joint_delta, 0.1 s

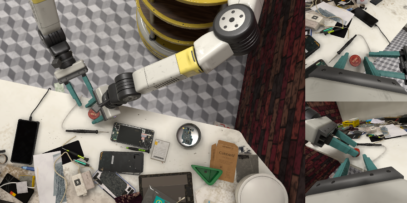R joints 40 62 5 93 92 52 20, 708 -309 23, 72 55 -41, 61 -79 0, 50. L joints -1 80 48 70 102 -25 14, 755 -271 34, 37 -51 -78, -81 -58 0, 56. Camera 778 -36 1047, -11 -2 -99, -21 98 0

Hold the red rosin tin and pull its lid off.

L500504500497500501498460
